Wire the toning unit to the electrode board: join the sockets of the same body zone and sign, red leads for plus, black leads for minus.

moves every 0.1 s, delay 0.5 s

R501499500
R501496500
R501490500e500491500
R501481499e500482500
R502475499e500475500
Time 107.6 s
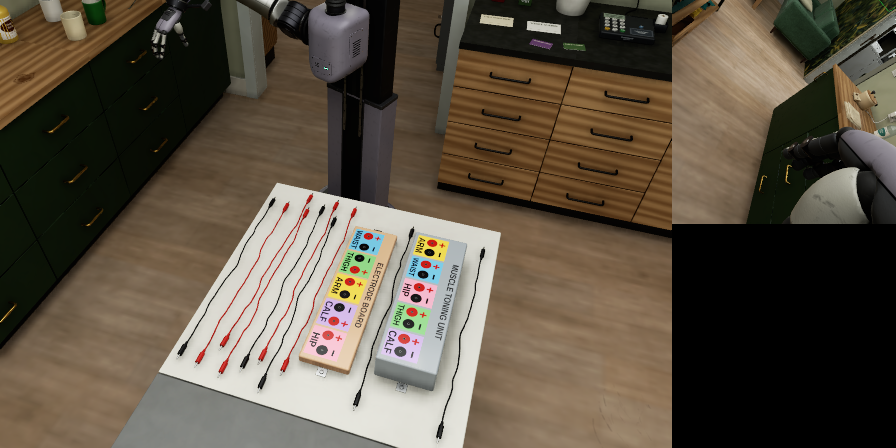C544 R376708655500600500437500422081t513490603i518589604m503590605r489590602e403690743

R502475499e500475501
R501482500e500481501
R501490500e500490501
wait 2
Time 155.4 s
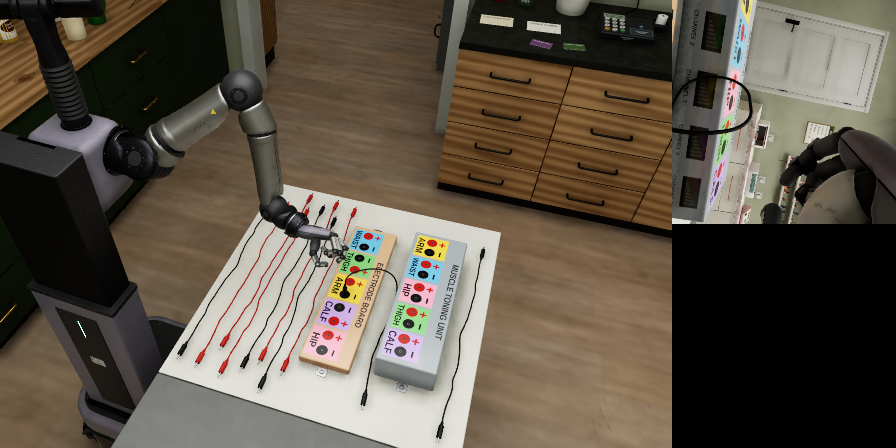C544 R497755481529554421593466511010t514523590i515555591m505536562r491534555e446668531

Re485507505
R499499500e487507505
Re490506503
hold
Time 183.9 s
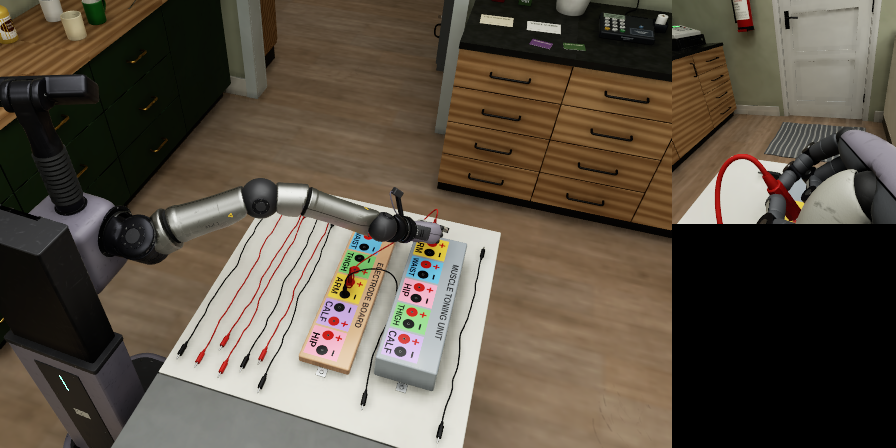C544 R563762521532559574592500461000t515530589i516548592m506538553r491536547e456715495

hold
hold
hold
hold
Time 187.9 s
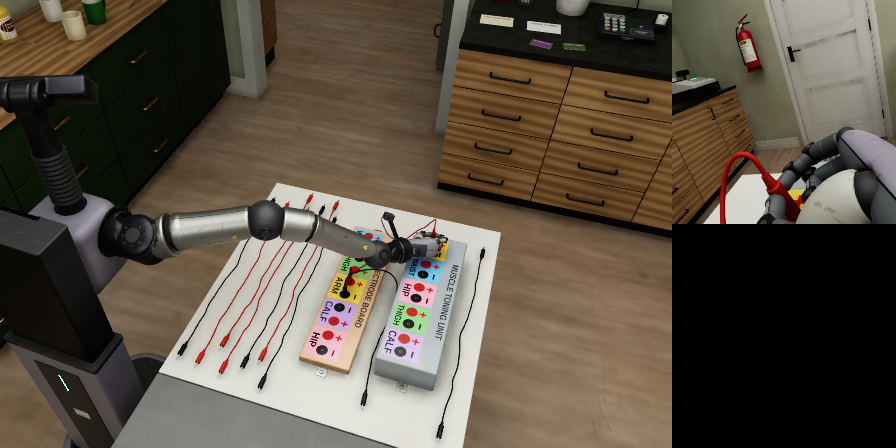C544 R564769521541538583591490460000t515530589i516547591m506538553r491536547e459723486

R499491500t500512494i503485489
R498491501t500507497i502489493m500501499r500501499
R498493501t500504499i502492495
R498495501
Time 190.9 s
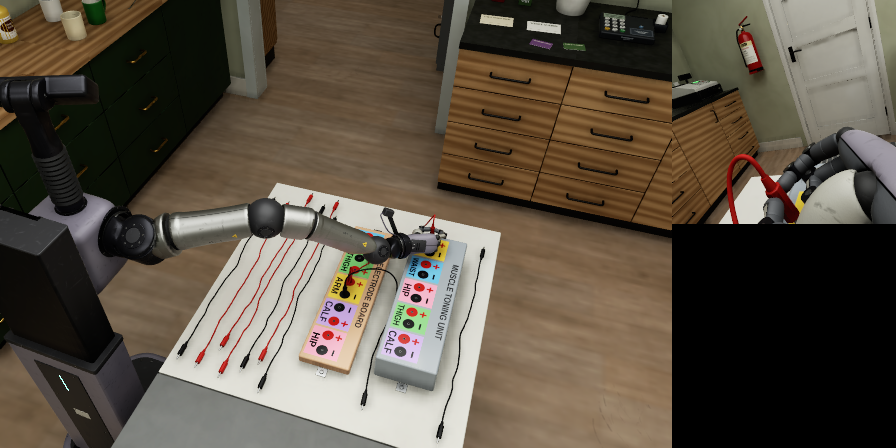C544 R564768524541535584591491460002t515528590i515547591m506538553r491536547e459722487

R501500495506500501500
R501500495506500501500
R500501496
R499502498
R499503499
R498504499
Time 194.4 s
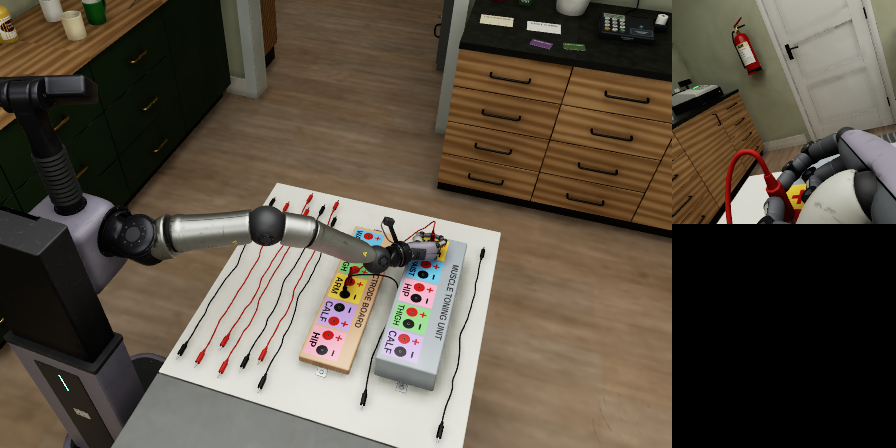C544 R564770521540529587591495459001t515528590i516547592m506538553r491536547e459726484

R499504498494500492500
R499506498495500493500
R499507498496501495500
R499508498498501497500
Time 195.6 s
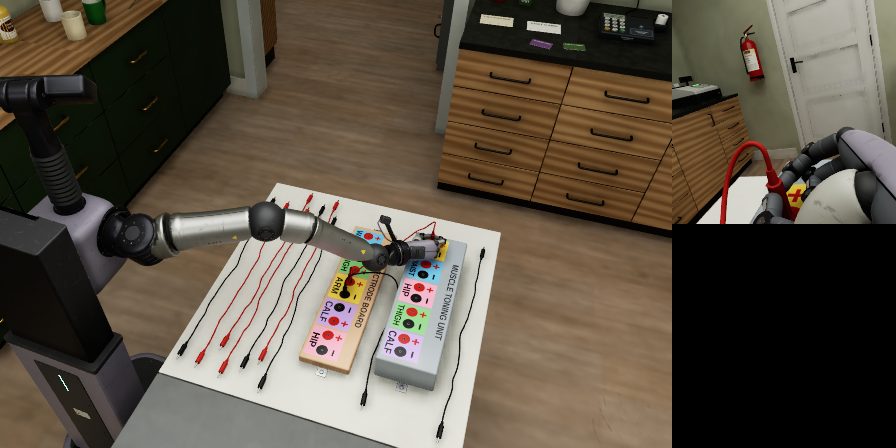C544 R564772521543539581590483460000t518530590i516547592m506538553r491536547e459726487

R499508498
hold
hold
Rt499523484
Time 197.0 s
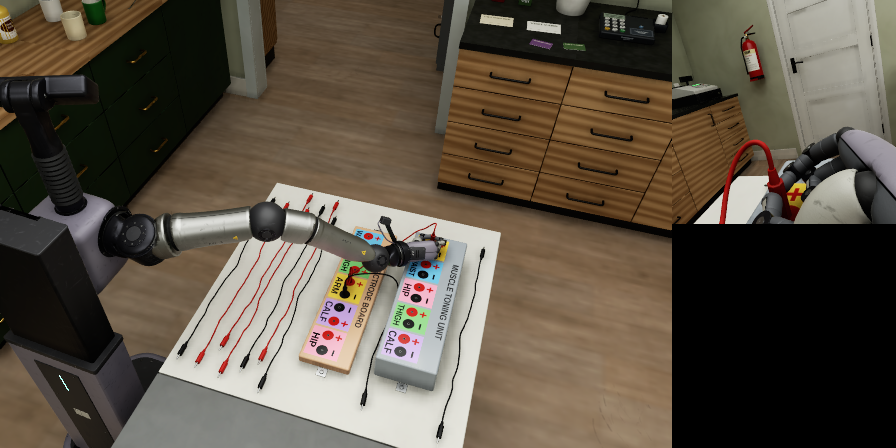C544 R564772521543539581590483460001t518529590i515548593m506538553r491536547e459725487

R499498500501500500500t497499501m500500506r500499504
R499495500503500502500m500500505r500499504
R498492500505501505500m500500504r500499504
R498490500506501507500t499500500m500500503
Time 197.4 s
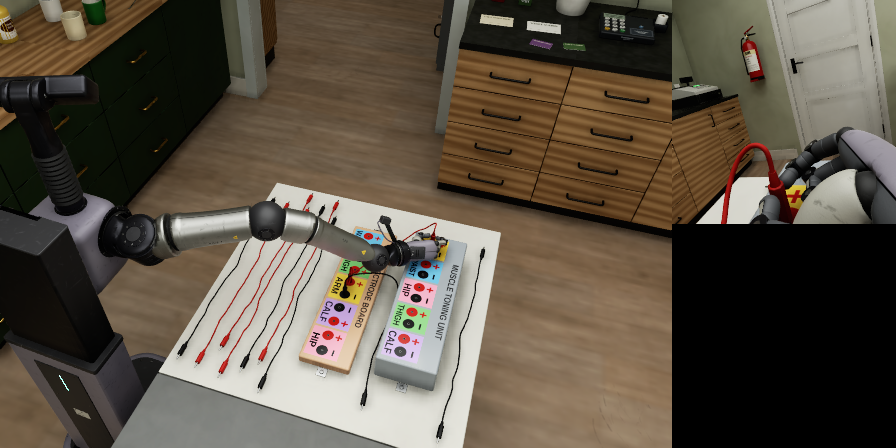C544 R564772521543539581590483460007t518525590i515552592m506537553r491536547e459725487

R498490499507501509500r500500502
R498491499507501509500
R498492499506501507500
R498494499504501505500
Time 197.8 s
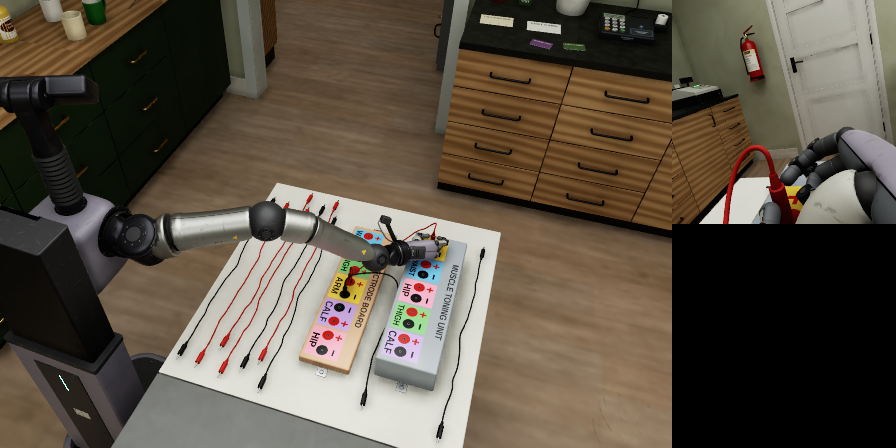C544 R564771521543538582590484460010t515523591i514555592m506537560r492534553e459724487

hold
R498498500501500501500
hold
hold
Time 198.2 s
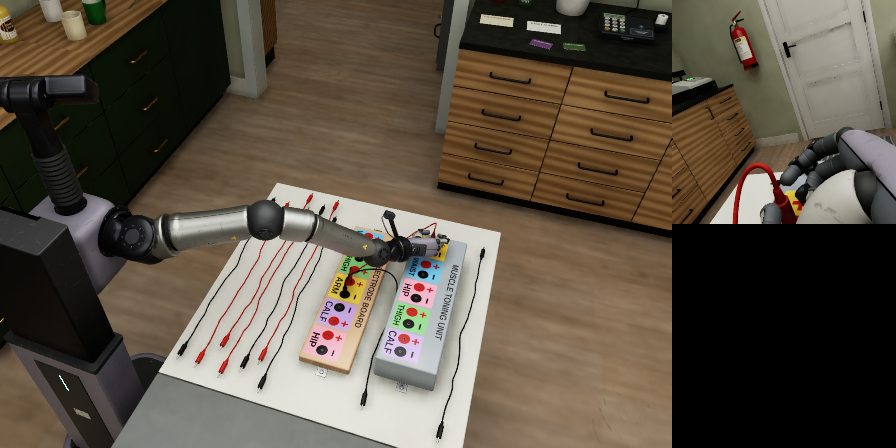C544 R563768521540535584591496458010t515523591i514555592m506537562r491534555e459722485

R499498501
R501497501
R502496502
hold
hold
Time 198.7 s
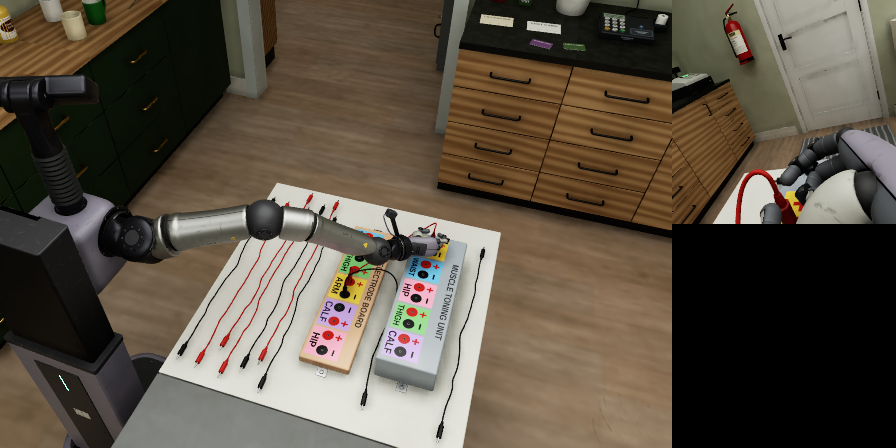C544 R563767521540534585591500458010t515523591i514555592m506537562r491534555e459720484

hold
Rt500504500i501495500
Rt500505500
Ri501495500
Ri500495500
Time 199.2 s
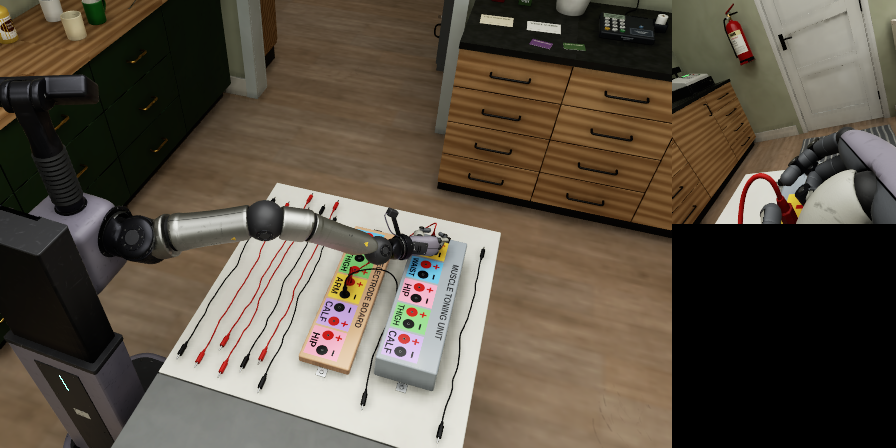C544 R564767521540534585591500458010t515523591i514555592m506537562r491534555e459721484

hold
Rt500501500
Rt500503500
Rt500500499i500498499
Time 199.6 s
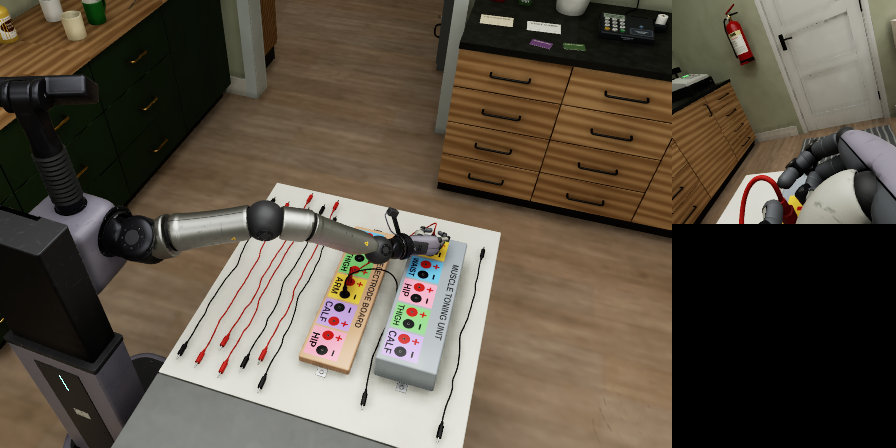C544 R564766521540534585591500458005t515527591i515551592m506537562r491534555e459721484

Rt501505497i502492496m500500499r500500499
R498500500t500502500i500501500m500500501r500499500
R498502500m500500501
R497503499r500500501
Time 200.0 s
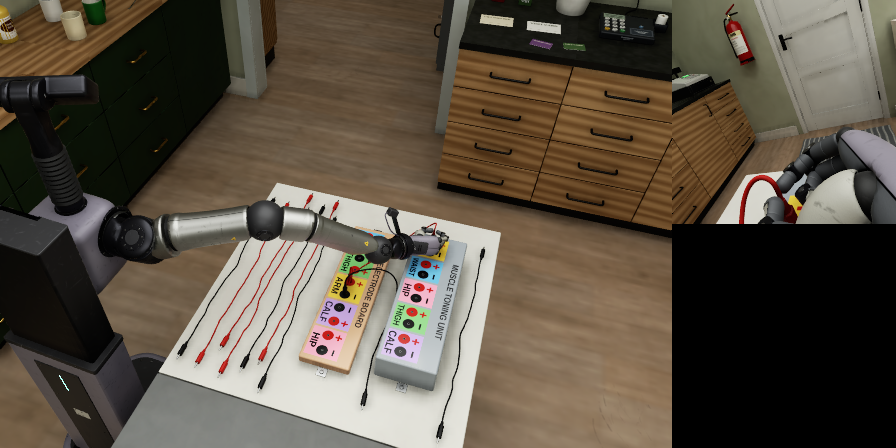C544 R564766521540534585591500458001t515529591i515548592m506537562r491534555e459721484

R497504499
R498504499t499501500
R498504499
R499504499i500499500
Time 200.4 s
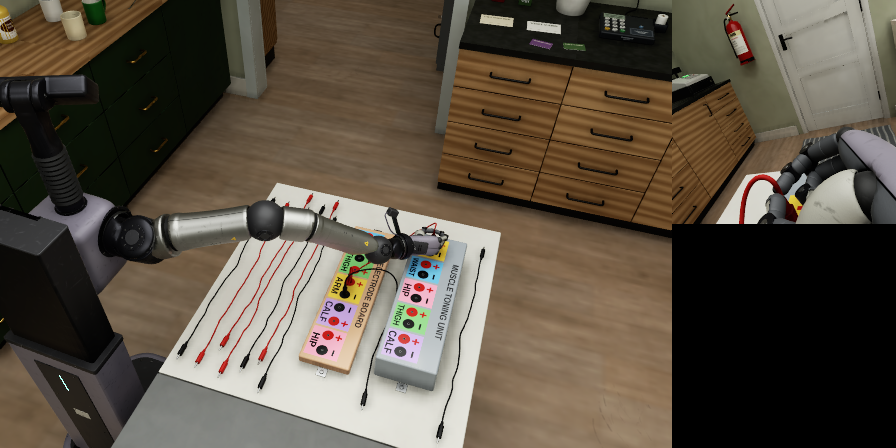C544 R564767521540534585591500458000t515531590i516546591m506537562r492534555e459721484

R499504500
R500505500
R500506500t499501499
R500507499
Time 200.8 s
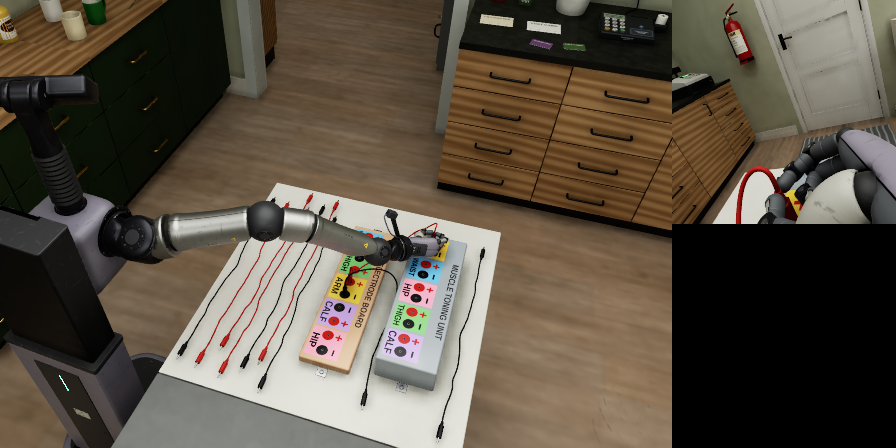C544 R564768521540534585591500458000t515531591i515548592m506537563r491534556e459722484

R500509499
R500510498
R500511498t498502499
R500511499
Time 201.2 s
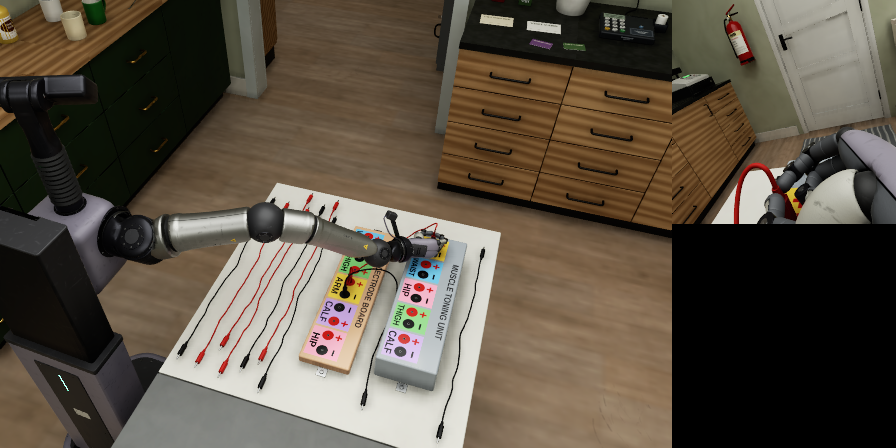C544 R564769521540534585591500458000t515531591i515548592m506537563r491534556e459723484

R501512499
R501513499
R501514499t497503499i499499500
R500515499499500502500t498502499
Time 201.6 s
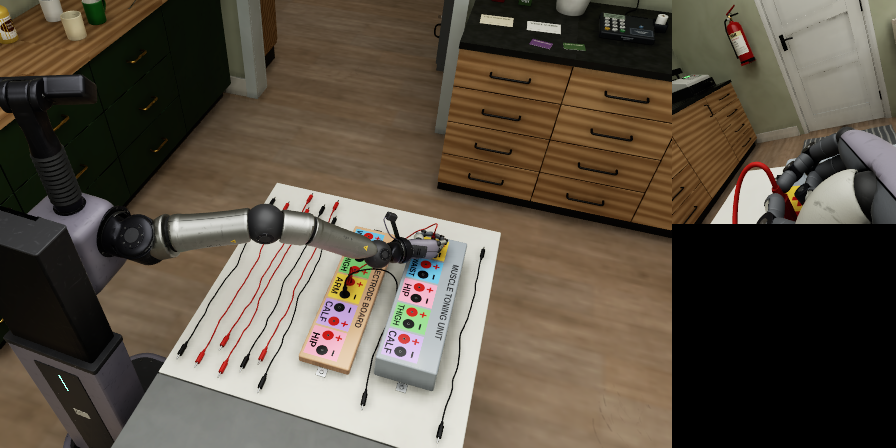C544 R564769521540533586591499458000t515531591i516548592m506537563r491534556e459724484

R500516498t499506497i500495498m500500498r500500498
R501516497t501510495i502491496m500500497
R502517496t502515491i503487493r500500497
R502517497t501515491i502487493m500500497
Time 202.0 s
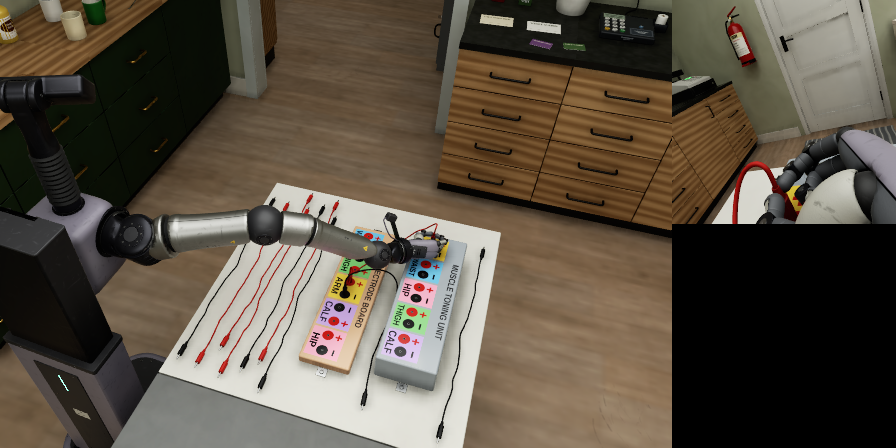C544 R564769521540533586591499458000t516531590i516548591m506537563r491534556e459726485

R502516498m500500497r500500498
R502517498r500500498
Rm500500497r500500498
hold
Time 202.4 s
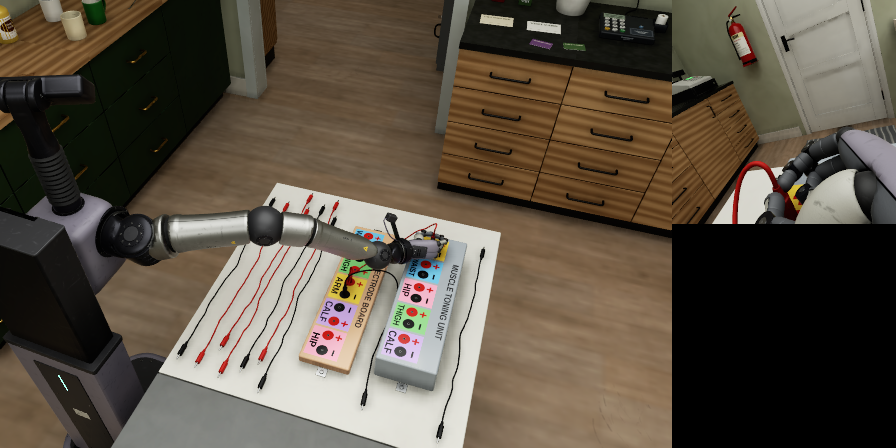C544 R564770521539532586591499459000t517531590i517546590m506537560r491534554e459726485

Rm500500498r500500498
Rm500500498r500500498
hold
R501512498499500502500t500513493i501489495
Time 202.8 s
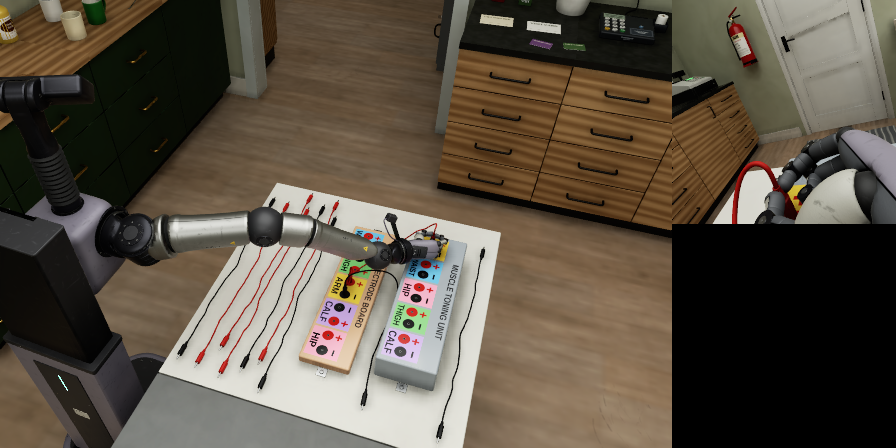C544 R564770521540532586591499459000t517531590i516546589m506537557r492534552e460728485

R500504500500500500500t499505497i500497499m500500503r500500502
R499499500t498496500i499505501m500499506r500499505
R499498501t498493501i498509502m500500508r500500506
R497493497t498492501i498511503
R494483491t498494501i498507502
R490468486499499500500i499502500
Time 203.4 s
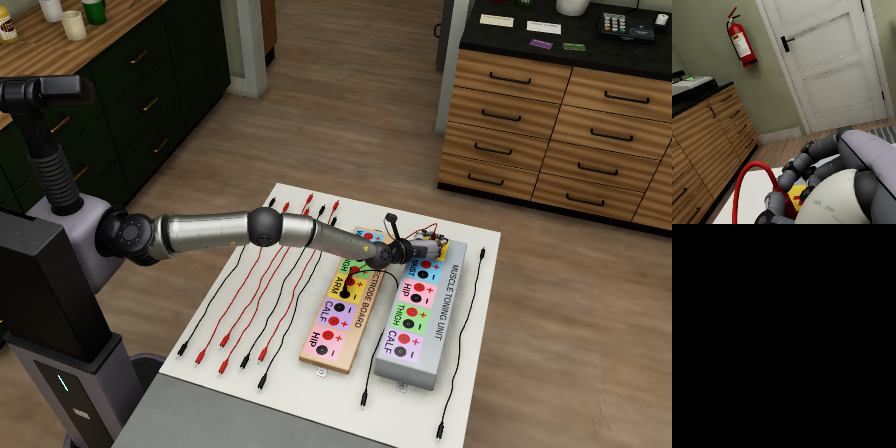C544 R564770521540532586591499459000t517531590i517546589m506537554r492534549e460728485

R488454482497499501500t499500500
R486449475493499502500t500501500i500499500e484450493
R482452464489499504500e480448500
R478463453485500505500e479452506
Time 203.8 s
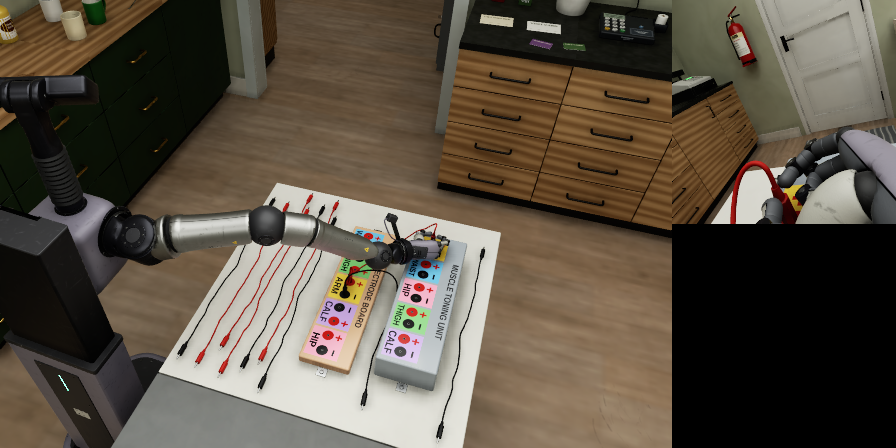C544 R564770521540533586591499458007t515525590i515554591m506537562r492534555e459725484

R475477445482500507500e480461512
R474487443480499507500e483471515
R474494443478499508500
R474497446477499508500
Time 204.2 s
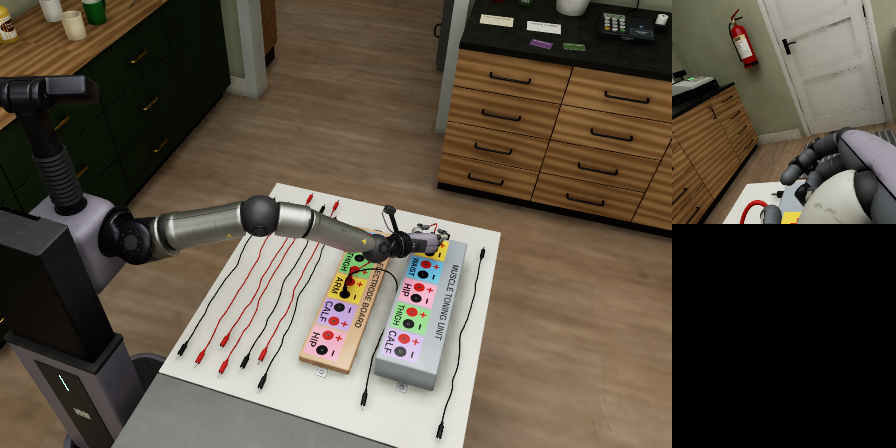C544 R561758516538535585592498460011t514523591i514556592m506537563r492534555e456712480

R474499448477499508500
R475499450477498508500
R476499451477498508500
R477499452477498509500
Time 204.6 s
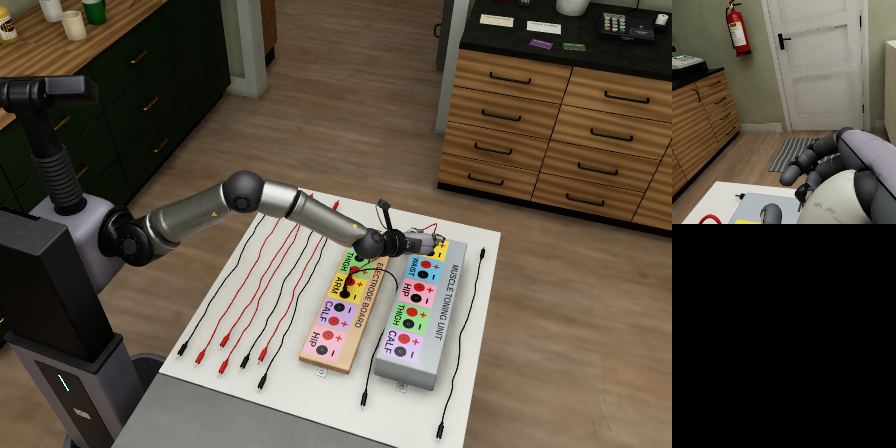C544 R554749500535552578592497461010t514523591i514555592m506537563r492534555e450698483

R477499453477499509500
R477498454477499508500
R477498454477499508500e500501505
R477499454477498508500e501502503
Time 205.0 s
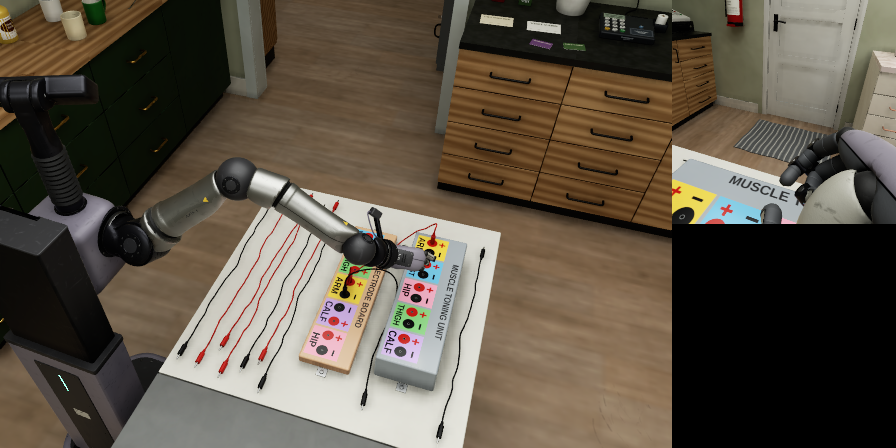C544 R546749482528573562593495463010t514523591i514555592m506537563r492534555e446693487

R478499454477498508500e502503503
R478499455477498508500e503504503
R478499454477498508500e503505503
R477499454477499509500e504506502
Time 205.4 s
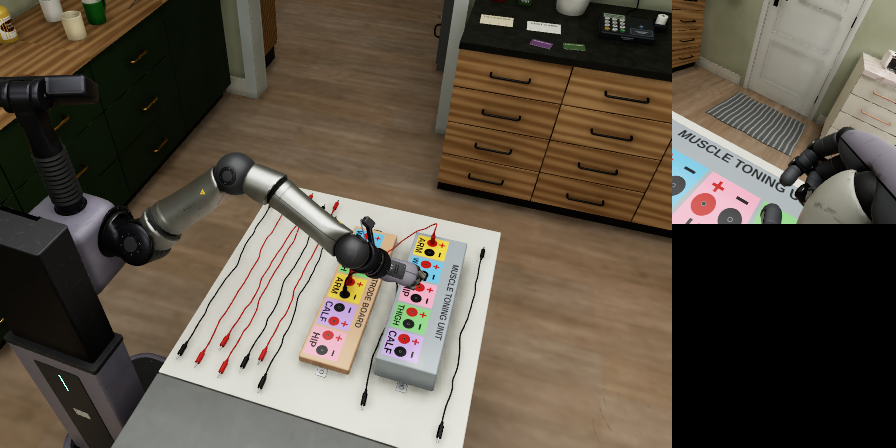C544 R539749465520589541594495466010t514523591i514555592m506537563r492534555e445692490

R477499453477499509500
R476500451477499508500
R476500450477498508500
R475504450477498508500
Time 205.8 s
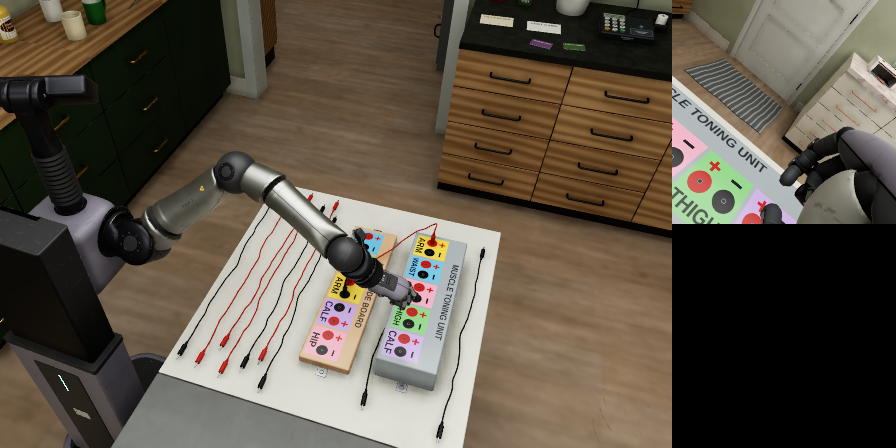C544 R531749449511598518595495469010t514523591i514555592m506537563r492534555e445693491

R475512450478498508500e506507492
R478526456479499507500e507510492
R484540467480499507500e509513493
R489550480482499506500
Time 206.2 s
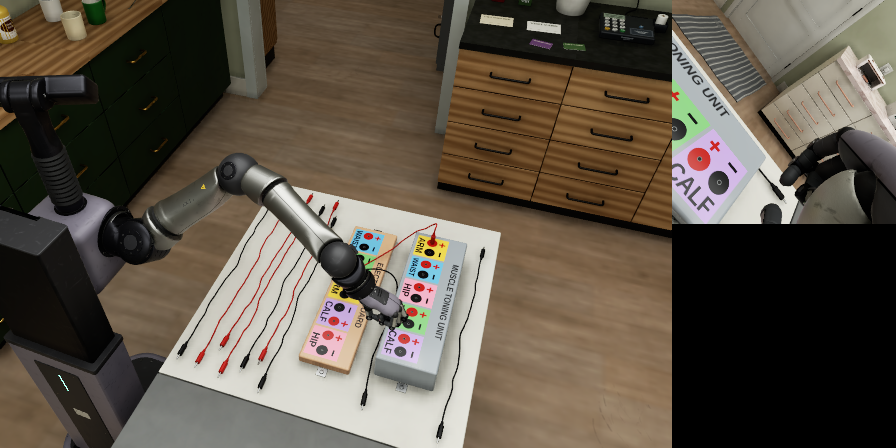C544 R524750433501600492596496472010t514523591i514555592m506537563r492534555e447695491

R494552490485499505500
R497547497489499504500
R498538500
R499527501
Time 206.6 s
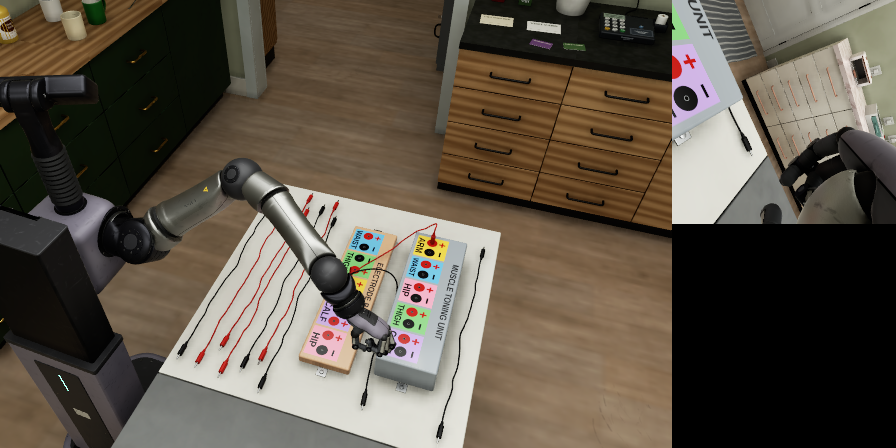C544 R516753416494594468597498475010t514523591i514555592m506537563r492534555e448697489

R499515501499500500500
hold
hold
hold
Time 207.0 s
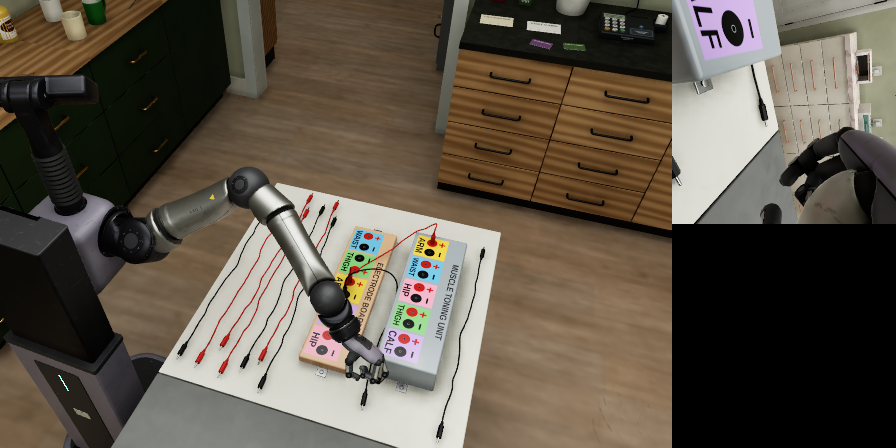C544 R514769410488587451597500476010t514523591i514555592m506537563r492534555e452702488

hold
hold
R500512506
R501526511499499500500
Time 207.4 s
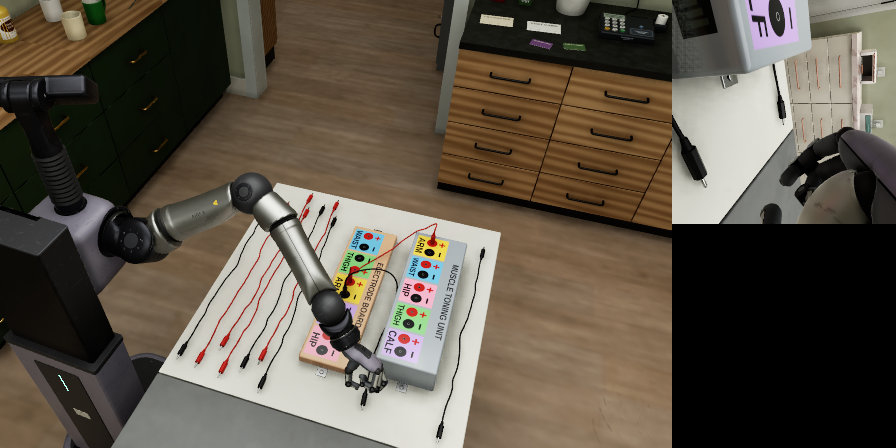C544 R513776410487585449597500476010t514523591i514555592m506537563r492534555e453704487

R502536514
R502538514
R502532511
R501525509
R500518506e500501480
R499513503e499500483
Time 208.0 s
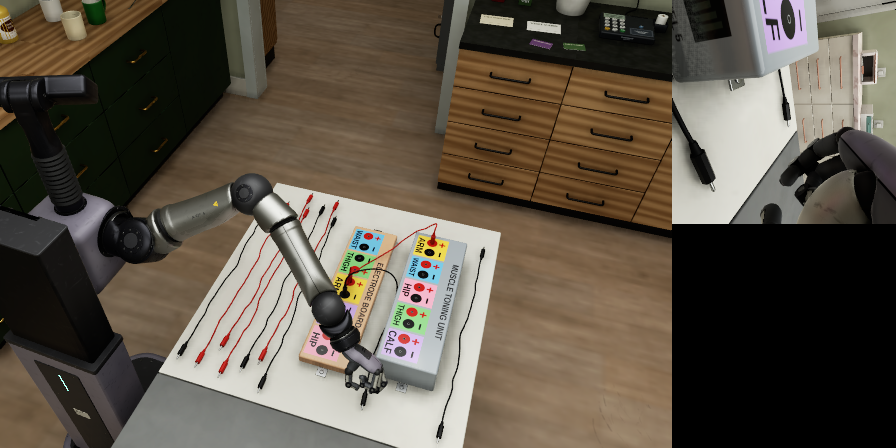C544 R514779411488585449597500476010t514523591i514555592m506537563r492534555e453704486

Re500501489
hold
hold
hold
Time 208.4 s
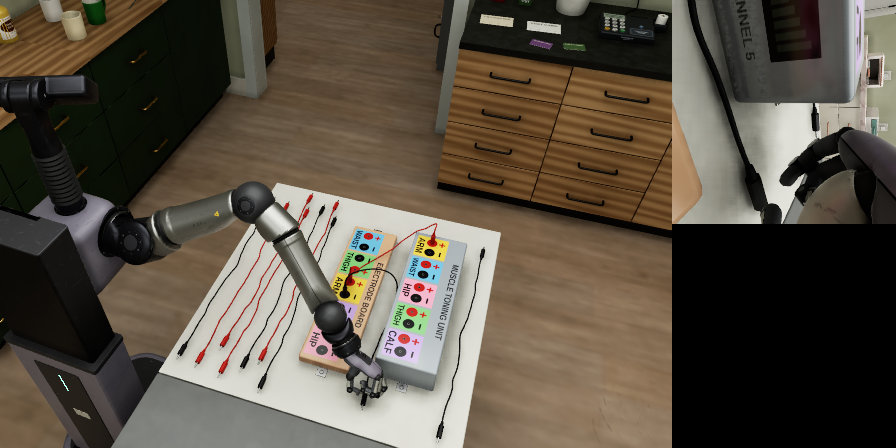C544 R515790415488585448597500477010t514523591i514555592m506537563r492534555e454706481

hold
Rt500504500i500495500
hold
Ri501495500
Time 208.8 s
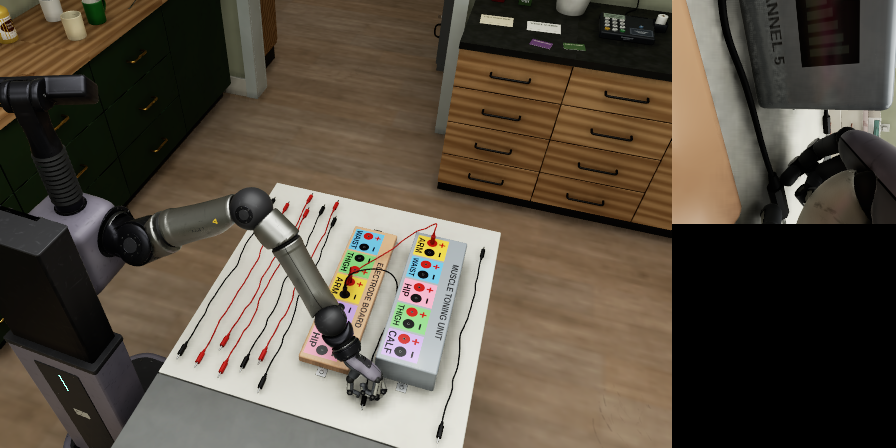C544 R515794415488585448597500477010t514523591i514555592m506537563r492534555e454705476

Rt500502500i501495500
Rt500502500i500495500
Rt500498500i500499500
Rt501507495i502491494m500500499r500500499
Rt503517489i504483487m500500497r500500497
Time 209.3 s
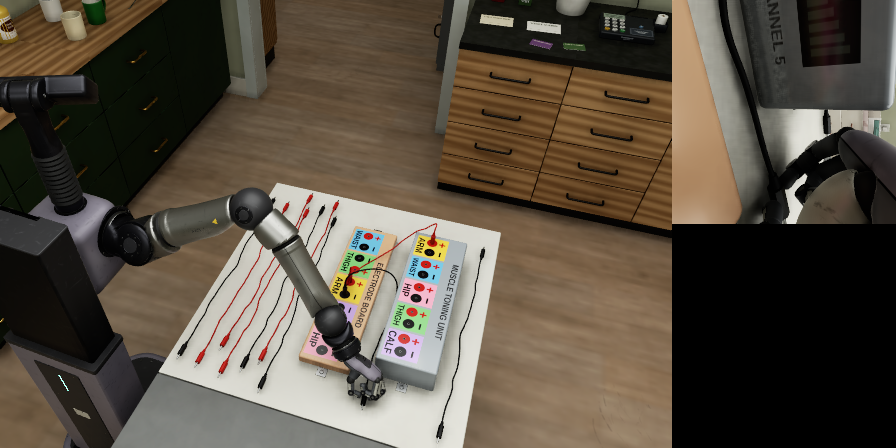C544 R515794415488585448597500477005t514526591i515551592m506537563r492534555e454705476

Rt504524484i505479482
Rm500500497
Rt504525483i506477482m500500497r500500498
Ri505477481r500500498
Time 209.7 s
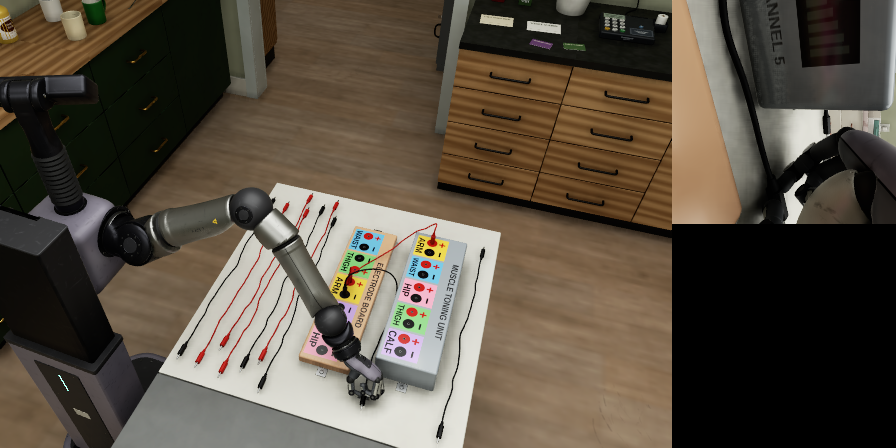C544 R515794415488585448597500477004t514526591i515548592m506537562r492534555e454705476

Rt504525482m500500497r500500498
hold
Rm500500498r500501498
Rm500500498
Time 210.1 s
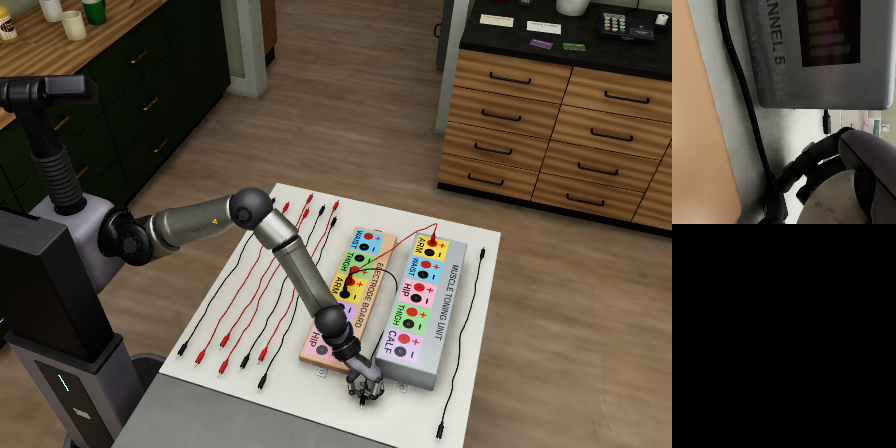C544 R515794415488585448597500477002t515528590i516548592m506537559r492534552e454705476

Rt502520487i504481486r500500499
Rt501508496i501493496m500500501r500499500
Rt500499500i500501500r500499501
Rt500498500i500502500
Rt500496500i500504500
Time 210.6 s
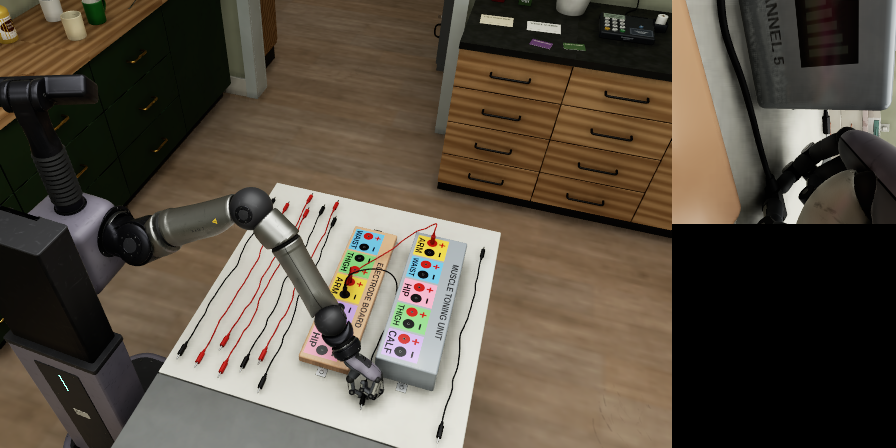C544 R515794415488585448597500477002t515528591i516547592m506537555r492534549e454705476

Rt501495500i500504500
Rt500497500i499505500m500500503r500500503
Rt500500499m500499504r500500504
Rt499502500m500500505r500500504
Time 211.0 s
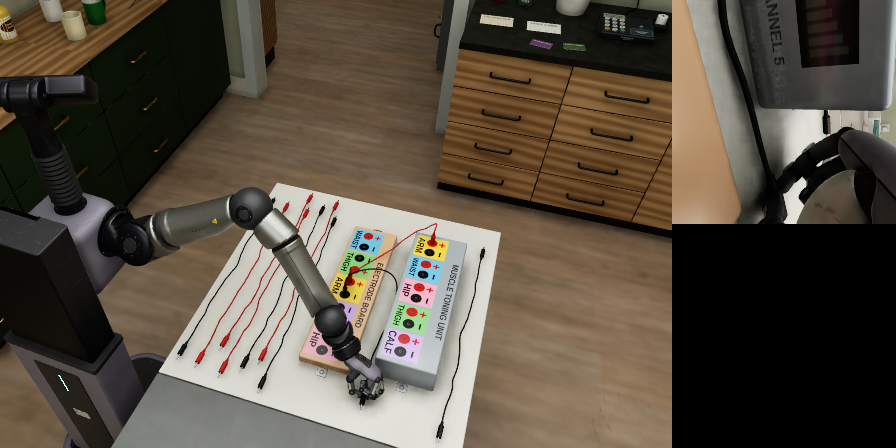C544 R515794416488585448597500477003t515527591i516548592m506537556r492534549e454705476

R499500501i500500499r500500503
Rt500504500i501495499m499500503r500500502
R499500500t500505500
Ri500495500m500500501
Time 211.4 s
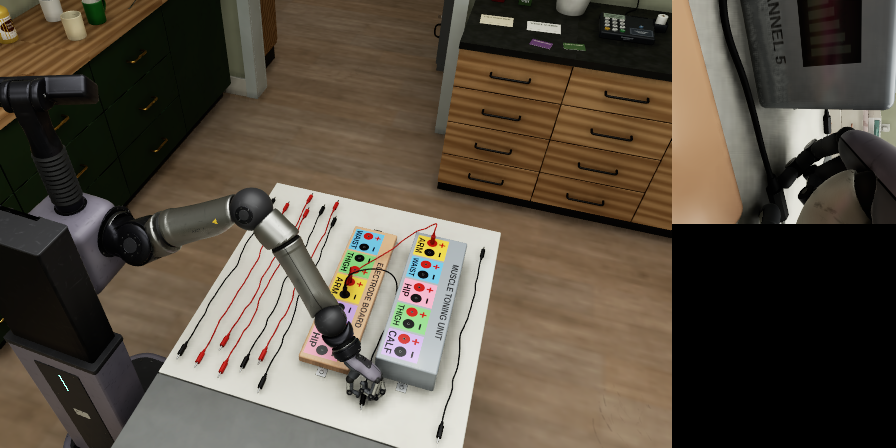C544 R515794415488585448597500477010t515523591i515553592m506537557r492534551e454705476

Ri500495500
Rt501501498i501496498
Rt502512492i503488491m500500498r500501498
Rt503521485i505481484m500500497r500500497
